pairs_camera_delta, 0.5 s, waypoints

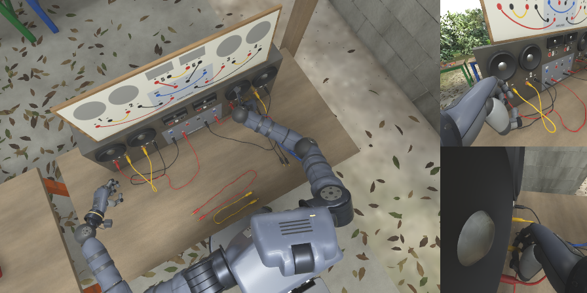R 108 -214 1358, -35 -19 92, 91 -28 30, 0, tips 13 38 105, 18 58 109, 7 45 62, -10 43 56, -22 42 51. L -417 182 1146, 44 -15 89, 26 96 4, 12, tips 17 -28 106, 17 -66 108, 7 -44 74, -10 -40 66, -21 -39 60. Base. Camera 1355, 0 -29 -96

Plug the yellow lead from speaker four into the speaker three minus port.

R: position x=-6 y=-11 z=+0 rotation rx=+0.5 ry=+0.0 rz=+0.0 thumb thumb_x=+9 thumb_y=+27 thumb_z=-23 index index_x=+8 index_y=-32 index_z=-27 middle middle_x=+0 middle_y=+0 middle_z=+0 ring ring_x=+0 ring_y=+0 ring_z=+0 little little_x=+0 little_y=+0 little_z=+0 | L: position x=-1 y=-2 z=+2 rotation rx=-0.1 ry=+0.1 rz=+0.0 grip=-1 thumb thumb_x=+0 thumb_y=+0 thumb_z=+0 index index_x=+0 index_y=+0 index_z=+0 middle middle_x=+0 middle_y=+0 middle_z=+0 ring ring_x=+0 ring_y=+0 ring_z=+0 little little_x=+1 little_y=+0 little_z=+0 | base forward=+0 left=+0 turn_left=+0.0
